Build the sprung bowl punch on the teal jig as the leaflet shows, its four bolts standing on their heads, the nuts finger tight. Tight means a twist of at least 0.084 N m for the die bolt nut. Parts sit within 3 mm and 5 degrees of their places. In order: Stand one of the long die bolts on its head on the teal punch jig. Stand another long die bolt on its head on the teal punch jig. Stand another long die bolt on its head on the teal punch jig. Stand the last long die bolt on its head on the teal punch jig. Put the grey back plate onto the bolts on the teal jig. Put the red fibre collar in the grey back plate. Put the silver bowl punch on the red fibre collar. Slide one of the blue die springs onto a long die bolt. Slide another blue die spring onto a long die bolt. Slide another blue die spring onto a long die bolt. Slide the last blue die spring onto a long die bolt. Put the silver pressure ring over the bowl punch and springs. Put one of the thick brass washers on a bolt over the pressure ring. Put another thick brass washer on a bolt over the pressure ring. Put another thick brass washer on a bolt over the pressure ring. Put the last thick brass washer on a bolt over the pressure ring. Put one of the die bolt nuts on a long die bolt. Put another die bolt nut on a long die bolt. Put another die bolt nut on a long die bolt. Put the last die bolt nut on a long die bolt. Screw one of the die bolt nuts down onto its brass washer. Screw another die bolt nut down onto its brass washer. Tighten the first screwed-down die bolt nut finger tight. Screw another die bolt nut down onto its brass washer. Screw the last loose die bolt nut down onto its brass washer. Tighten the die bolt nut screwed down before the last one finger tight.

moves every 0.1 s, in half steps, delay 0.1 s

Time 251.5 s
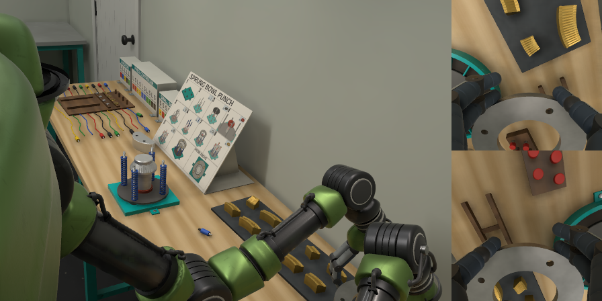C526 R586659402499600498405498468061t500461645i512538646m488539646e529630325 L578658440498600502600502504061t500540646i512462646m488462647e494636395

R395442538504500501500 L408450508
R393450541 L404458510496506501500
R391460541504500501500m500491499 L402466509
R389466541504500501500 L400474511
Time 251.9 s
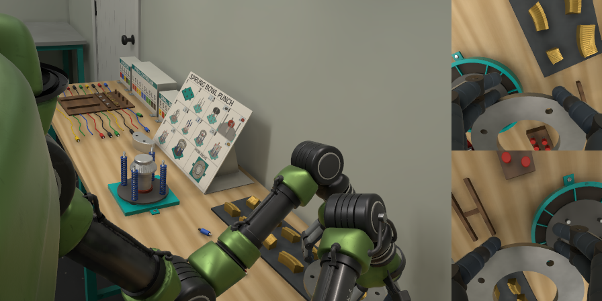C526 R569651406499600498405498468061t500461645i512538646m488540646e522629328 L562650445498600501600502503060t500539646i512462646m488461647e487639397

R397474538 L408482508m500505499
R410480534504500501500m500490499 L421490503498506500500
R436484527t500501500 L447494497
R463486521m500489499 L472496489
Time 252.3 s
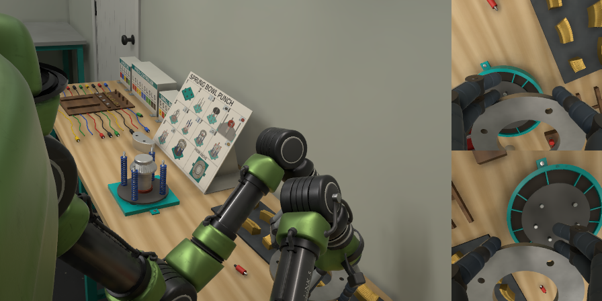C526 R554649411499600498405498469061t500461645i512538646m488540646e516629330 L547648449498600501600502503060t500539646i512462646m488461647e480642398

hold
Lm500506499
Rm500488499
L503496481
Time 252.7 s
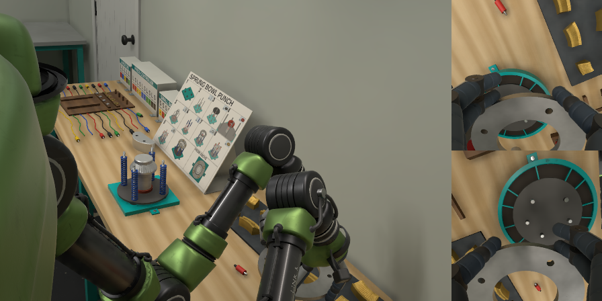C526 R551649411499600498405498470061t500461646i512538646m488540647e515629331 L545648450498600501600502502060t500539646i512462646m488461646e480643398

hold
Rm500488499
Rt500501500 Lm500506500 B500503500
B499508500
Rm500487498 B498514500
